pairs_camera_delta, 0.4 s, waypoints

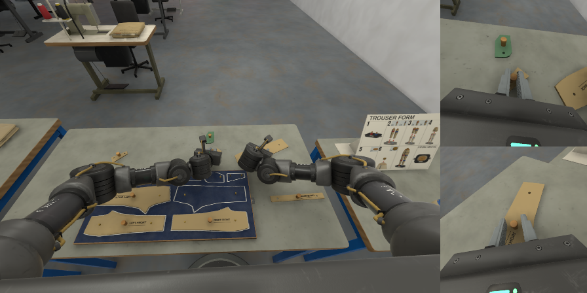R 205 12 802, 45 -17 87, 83 44 -35, 31. L -35 18 798, 17 -26 95, 98 16 -13, 14. Base. Camera 660, 0 -63 -78

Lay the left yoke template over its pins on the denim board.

R: position x=+4 y=-23 z=-25 rotation rx=-0.3 ry=-1.8 rz=-2.2 | L: position x=-15 y=-17 z=-30 rotation rx=+0.0 ry=+1.2 rz=+1.5 grip=-14 | base forward=+0 left=+0 turn_left=+0.0
